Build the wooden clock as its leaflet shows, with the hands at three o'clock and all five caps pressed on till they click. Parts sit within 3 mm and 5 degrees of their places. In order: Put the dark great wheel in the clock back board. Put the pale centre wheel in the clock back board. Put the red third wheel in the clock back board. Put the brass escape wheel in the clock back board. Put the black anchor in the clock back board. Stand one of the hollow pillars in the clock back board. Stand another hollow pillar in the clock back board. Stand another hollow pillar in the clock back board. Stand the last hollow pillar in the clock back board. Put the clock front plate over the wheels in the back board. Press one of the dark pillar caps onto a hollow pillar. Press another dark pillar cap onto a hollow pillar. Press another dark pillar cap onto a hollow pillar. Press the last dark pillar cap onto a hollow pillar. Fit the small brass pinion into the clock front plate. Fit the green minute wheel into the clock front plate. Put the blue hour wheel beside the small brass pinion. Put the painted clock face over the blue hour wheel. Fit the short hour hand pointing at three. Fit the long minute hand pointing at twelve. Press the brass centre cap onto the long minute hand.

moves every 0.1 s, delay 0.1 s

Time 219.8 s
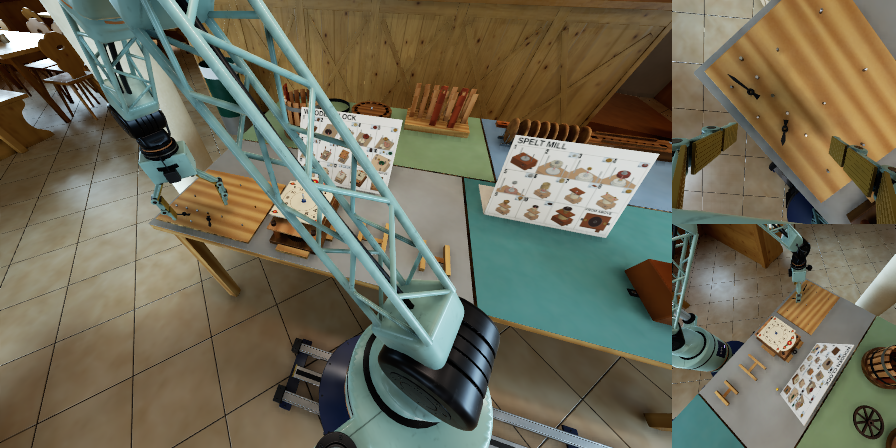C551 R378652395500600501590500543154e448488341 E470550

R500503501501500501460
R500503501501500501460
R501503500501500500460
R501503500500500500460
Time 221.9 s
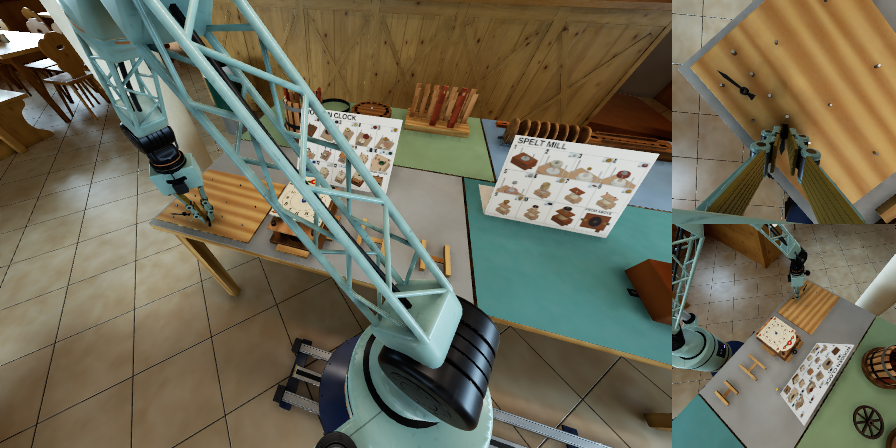C551 R378662395498600503590500543013e445492343 E470550

hold
R500499500
R500492500
R502484499
R511474497500497500500
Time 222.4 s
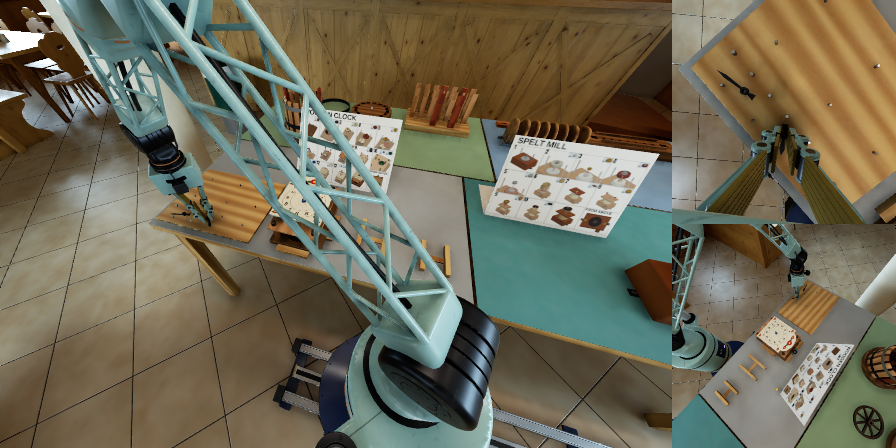C551 R378661395498600504590500543013e445491342 E470550

R521469494500493500500
R532466493499490500500
R540469493499488499500
R546472495498487498500
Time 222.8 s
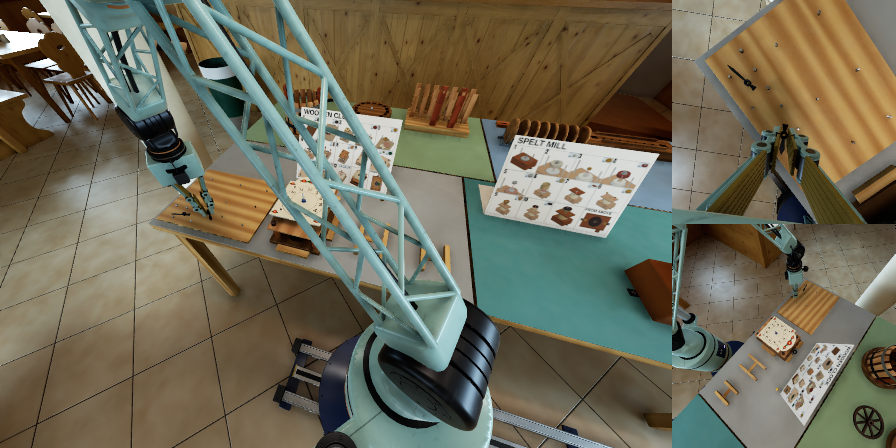C551 R384650394497600504587501549013e454481338 E470550

R548474495498487498500
R550477496498487497500
R551479496498487497500
R551480497499487497500
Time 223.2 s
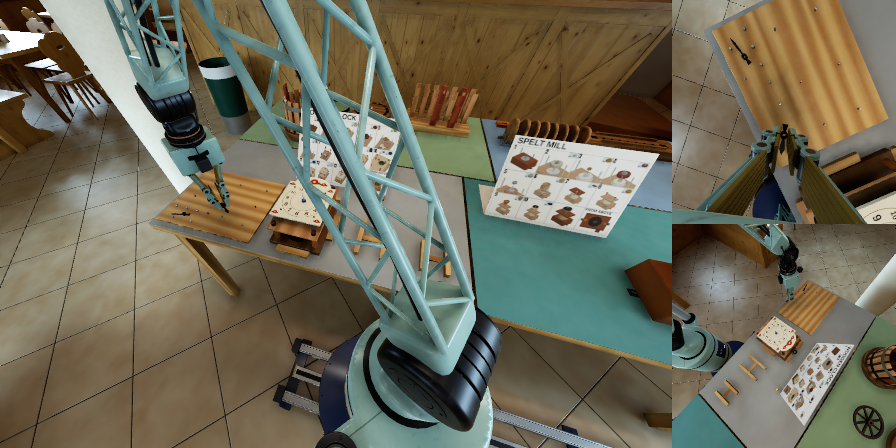C551 R405638391496600503575501566013e470469333 E470550

R552481497499487497500
R553483497499487497500
R553485498499487497500
R553486499499487497500
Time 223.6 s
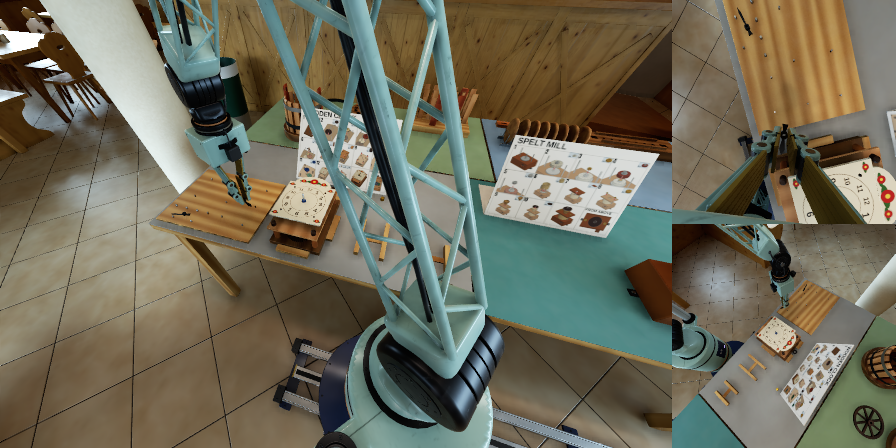C551 R427630390496600502561501579013e486459329 E470550

R553487500499487497500
R554488501499488497500
R554490502499488496500
R551493504499488496500
